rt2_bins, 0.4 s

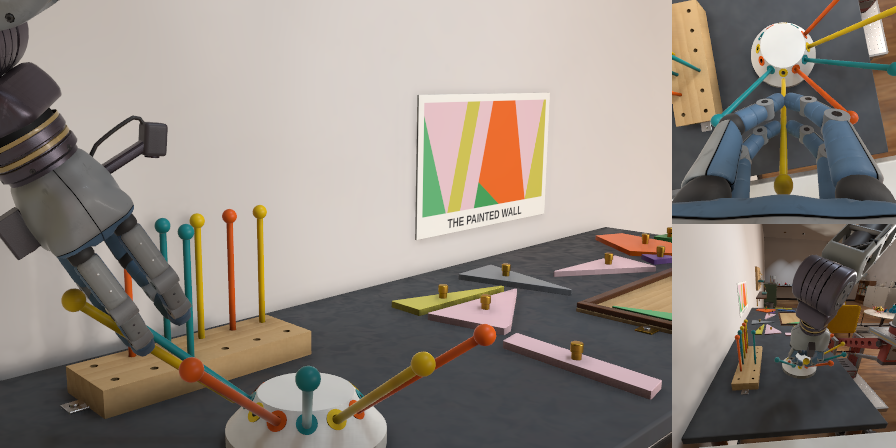R 477 -571 142, -49 8 -87, 17 99 0, 0, tips 18 -6 146, 18 7 146, -18 9 147, -18 -11 147. Base. Camera 758 -49 326, -67 -72 -18, -74 68 0

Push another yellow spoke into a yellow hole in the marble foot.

0 117 131 117 127 130 128 255 128 128 128 128 129 128 128 128 128 128 128 128 128 128 128
